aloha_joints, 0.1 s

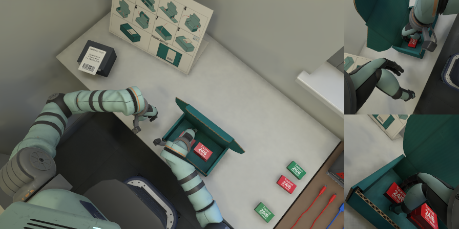R joints 48 11 -60 92 39 -104 102, 458 49 19, 0 -1 -100, 100 7 0, 47, tips 12 9 104, 18 69 105, 3 69 105. L joints 34 43 -24 125 106 -140 88, 380 199 127, -40 14 -91, -85 31 42, 54, tips 13 -6 105, 18 -73 106, 3 -73 105. Torso joints 255. Base. Camera 262 -49 1058, 21 19 -96, 69 -73 1
[0.589, 0.754, -0.417, 2.187, 1.855, -2.446, 1.544, 0.67, 0.013, -0.006, 0.105, 0.018, -0.073, 0.106, 0.003, -0.073, 0.105, 0.836, 0.199, -1.047, 1.610, 0.680, -1.810, 1.773, 0.58, 0.012, 0.009, 0.104, 0.018, 0.069, 0.105, 0.003, 0.069, 0.105, 0.255, 0.000, 0.000, 0.000]

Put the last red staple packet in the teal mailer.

[0.589, 0.754, -0.417, 2.187, 1.855, -2.446, 1.544, 0.67, 0.013, -0.006, 0.105, 0.018, -0.072, 0.106, 0.003, -0.072, 0.105, 0.838, 0.197, -1.019, 1.643, 0.708, -1.863, 1.775, 0.64, 0.012, 0.007, 0.104, 0.018, 0.072, 0.105, 0.003, 0.072, 0.105, 0.255, 0.000, 0.000, 0.000]
